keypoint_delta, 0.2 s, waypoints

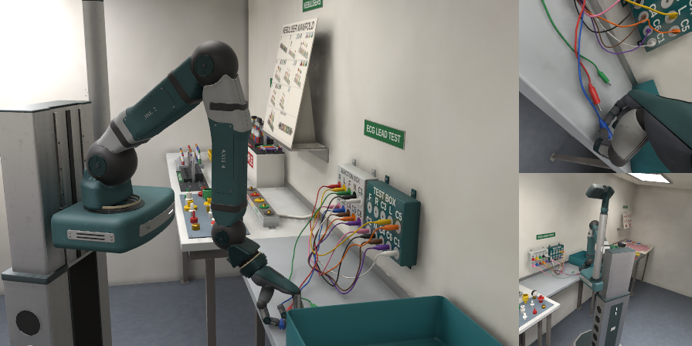R 51 578 1045, 2 94 -33, 100 0 6, 1, tips 18 34 106, 19 57 107, 7 44 74. Base. Camera 575, 0 22 98, 100 0 0

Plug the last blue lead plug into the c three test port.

R500500500505501500496501499t502513492i503488492m500500497 B500500500
